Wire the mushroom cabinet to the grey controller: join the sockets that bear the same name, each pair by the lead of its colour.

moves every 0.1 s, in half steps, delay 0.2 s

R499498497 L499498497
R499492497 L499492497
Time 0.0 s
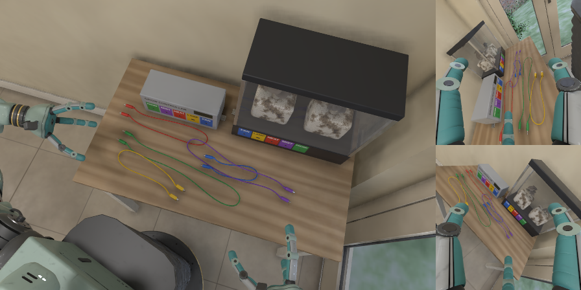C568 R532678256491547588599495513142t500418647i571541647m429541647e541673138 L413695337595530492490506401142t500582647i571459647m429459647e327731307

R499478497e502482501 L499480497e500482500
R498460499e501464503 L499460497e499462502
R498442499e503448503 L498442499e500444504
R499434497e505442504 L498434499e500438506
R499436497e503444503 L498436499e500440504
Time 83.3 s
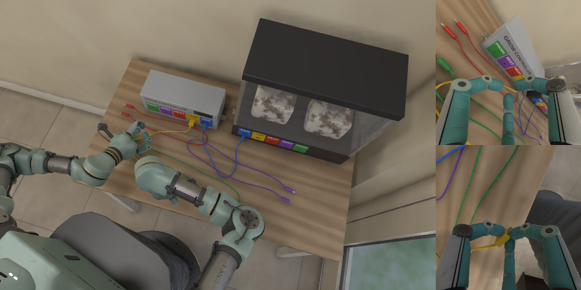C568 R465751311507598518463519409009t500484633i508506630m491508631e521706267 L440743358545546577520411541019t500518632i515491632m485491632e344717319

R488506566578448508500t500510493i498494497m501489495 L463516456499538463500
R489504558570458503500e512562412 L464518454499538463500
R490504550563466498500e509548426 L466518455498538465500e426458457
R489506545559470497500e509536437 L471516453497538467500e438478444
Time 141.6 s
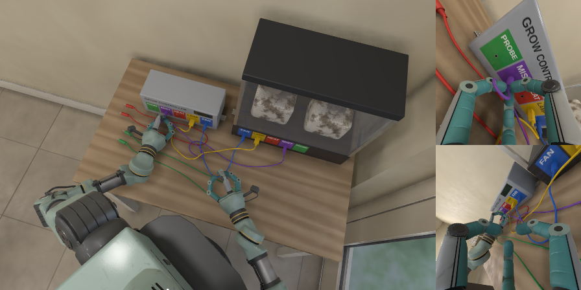C568 R506752323460509591503600492028t500478633i519511632m481511633e556739205 L454765382526521594506402520007t500513632i509494633m491496632e383732288

Lt500506501i511494501m490494501
Lt500501500i508496500m494496501
R501498498 Lm496497500
hold
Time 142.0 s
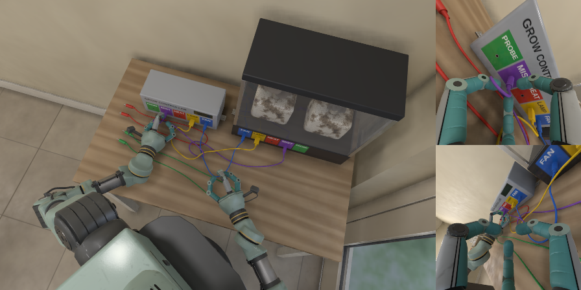C568 R506752323460509591503600492028t500478633i519511632m481511633e556738205 L453765381526521594506402520033t500523633i522487632m479487632e383732287

Li502500501m498499501
L497492490m499500501
L493486478i501501501m499501501
L489476462497500501500i500501501m500501500
L484464445i499501501m501502500
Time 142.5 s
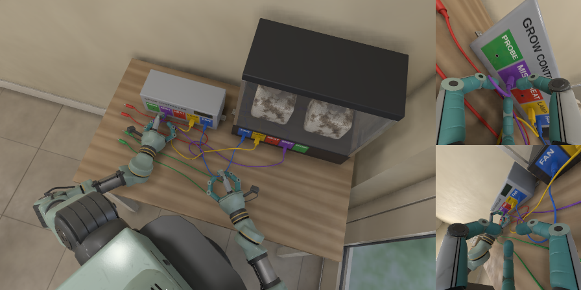C568 R506752323460508591503600492028t500478633i519511632m481511633e556738205 L453765381526521594506402520034t500523633i523487632m478486633e382732287

L480448428493500502500i498501501m502501500
L477432414488500504500i497501500m502501500
L475424407485500505500
L476424412485500505500
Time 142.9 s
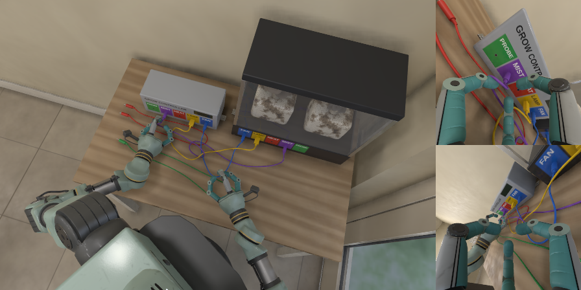C568 R506752323460508591503600492028t500478633i519511632m481511633e556738205 L451759372526523594506403522032t500523633i522488633m479488633e376727281

L479436424488500504500
L485448443490500503500
L491466462493500502500
hold
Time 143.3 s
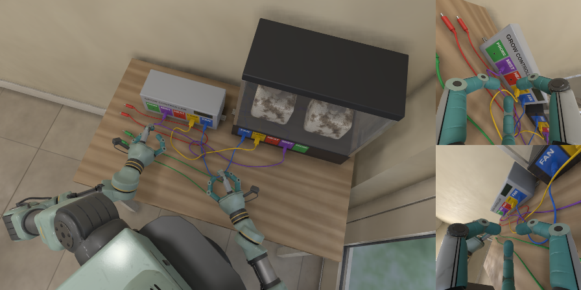C568 R506752323460508591503600492028t500478633i519511632m481511633e556738205 L447748358525532591509405531031t500523633i520488633m480488633e368720276

L497492490
hold
hold
L501496498
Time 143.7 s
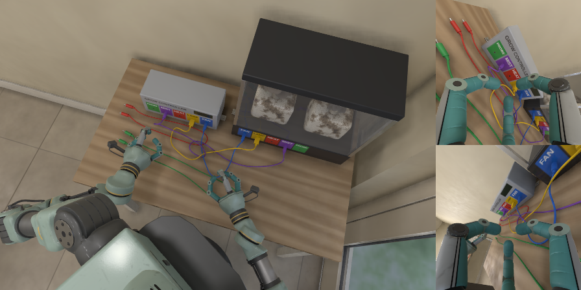C568 R506752323460508591503600492028t500478633i519511632m481511633e556738205 L446745355525534591509406533031t500523633i520488633m480488633e366719275

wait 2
B500500501
B499504508
B497512521
B493522537
